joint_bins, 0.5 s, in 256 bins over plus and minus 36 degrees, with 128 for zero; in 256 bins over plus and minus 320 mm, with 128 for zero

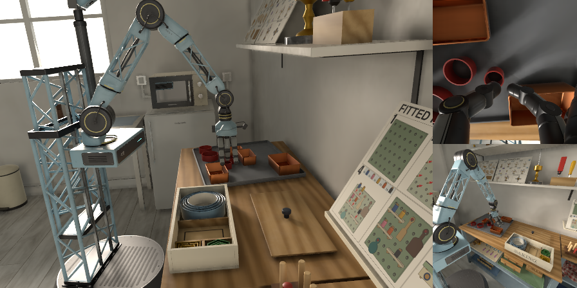R joints -17 29 -4 118 3 33 91, 608 133 81, 0 -1 -100, 18 -98 1, 9, tips 0 -19 176, 30 121 160, 0 14 178, -30 120 161. Torso joints 429. Camera 789 -1322 604, -15 94 -30, 99 14 -6

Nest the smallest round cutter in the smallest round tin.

130 135 130 129 131 120 125 20 128 128 128 128 128 128 128 128 128 128 129 128 128
